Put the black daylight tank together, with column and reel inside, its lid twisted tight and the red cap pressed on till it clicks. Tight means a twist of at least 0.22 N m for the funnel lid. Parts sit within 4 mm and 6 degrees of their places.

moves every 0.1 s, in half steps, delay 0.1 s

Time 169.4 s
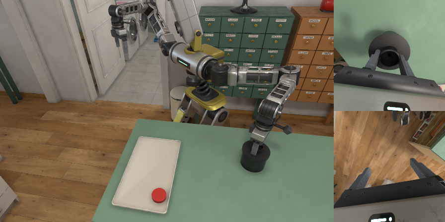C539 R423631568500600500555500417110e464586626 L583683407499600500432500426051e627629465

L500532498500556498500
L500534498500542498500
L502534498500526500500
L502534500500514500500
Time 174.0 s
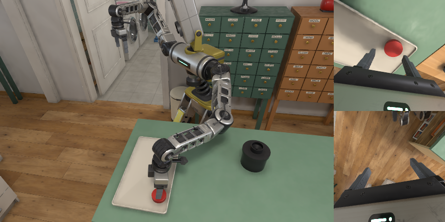C539 R423631568500600500555500417110e464586626 L479693371485599499507500400075e543648416

L498500498
hold
L500500500
hold
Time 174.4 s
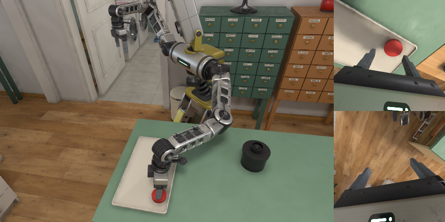C539 R423631568500600500555500417110e464586626 L479693371484599499507500400075e543648416

L502504496
L502512490
L502524488
L504534490498500500500
L502536494
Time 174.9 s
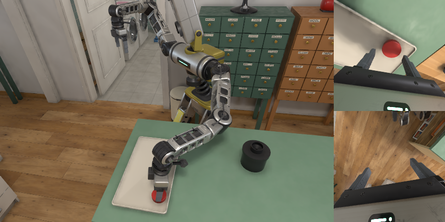C539 R423631568500600500555500417110e464586626 L479696369485599499507500400075e542649416

L500530496
L500520498
L500508500
hold
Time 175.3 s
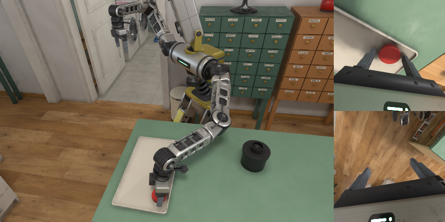C539 R423631568500600500555500417110e464586626 L479702368485599498507500400075e542652417

L500500500500500500472
hold
hold
hold
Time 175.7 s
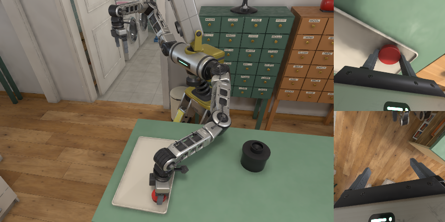C539 R423631568500600500555500417110e464586626 L479702368484599498507499400058e542652417

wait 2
L502482502
L512462506
L544448515502500498500
L573446526502500496500
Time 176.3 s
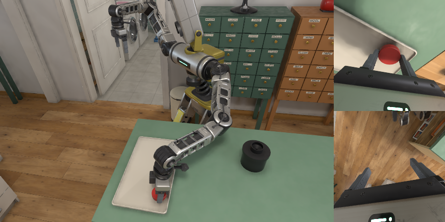C539 R423631568500600500555500417110e464586626 L480699369485599498507499400058e544651416

L591446532502500494500
L597446537504500492500e600474501
L601446539504500492500
L601446539504500494500
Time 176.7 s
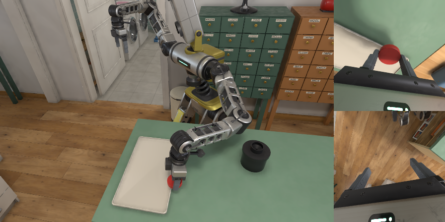C539 R423631568500600500555500417110e464586626 L498687375488599499507500400058e563647415

L599446537504500494500
L599446537504500494500
L599446537504500494500
L601450537504500494500
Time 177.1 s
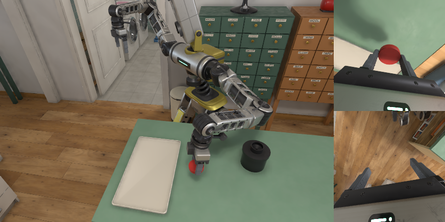C539 R423631568500600500555500417110e464586626 L519675383492600501507501400058e583640419

L605470539504500492500
L607490541504500492500
L609504541504500494500e586462570
L611512541504500494500
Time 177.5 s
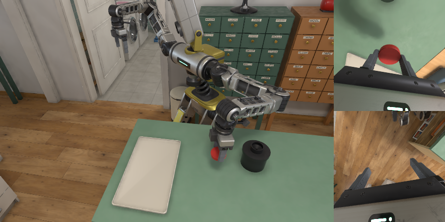C539 R423631568500600500555500417110e464586626 L542668391497600502507503400058e601631429

L607514539504500494500
L599514537504500494500
L577510530502500496500
L552506519
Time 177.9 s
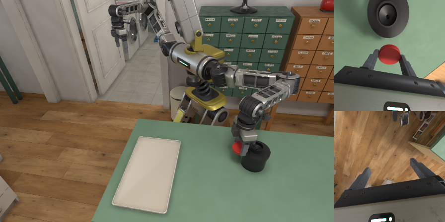C539 R423631568500600500555500417110e464586626 L565671400501600505507505400058e617624446

L526504509
hold
hold
hold
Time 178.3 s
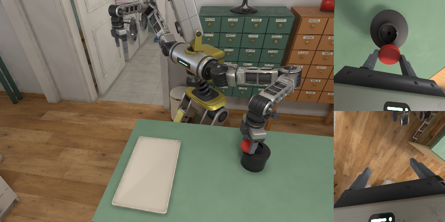C539 R423631568500600500555500417110e464586626 L572672402502600505507505400058e620622452

L516504506
L534508513
L540510515
L538510513500498502500
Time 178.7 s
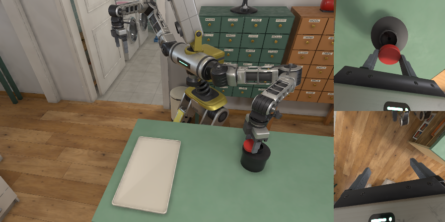C539 R423631568500600500555500417110e464586626 L576673404502600505507505400058e622622455

L530510511
L522508509
L516504506
L510502504
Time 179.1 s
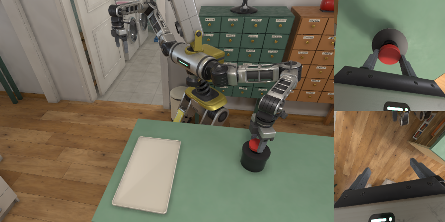C539 R423631568500600500555500417110e464586626 L582675406501600505508505400058e624621461

L508502502
L506502502
L504502500498500506500
L502504500496500514500e511520520
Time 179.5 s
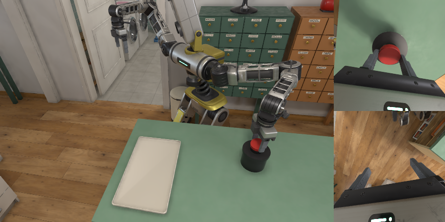C539 R423631568500600500555500417110e464586626 L584675407500600505508505400058e625621463

L502506500491500524500
L500508500489500526500
L500506500494500518500
hold
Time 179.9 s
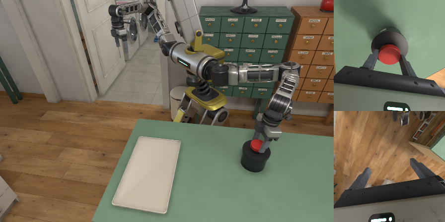C539 R423631568500600500555500417110e464586626 L584677407484599499508500400058e628626469

hold
hold
L500504500
L500510500
L500514500
